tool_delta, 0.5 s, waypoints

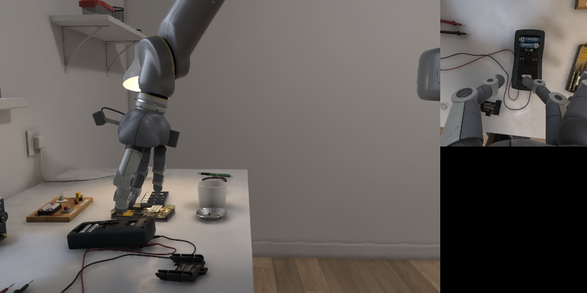R -179 209 723, -27 96 -7, 6 9 99, 35, tips 0 -31 176, 30 125 157, 0 28 178, -30 124 158. Camera 313, 0 15 99, 100 0 0

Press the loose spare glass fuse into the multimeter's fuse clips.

R563551523504492502501t500500500i500500499m500501500r500501499
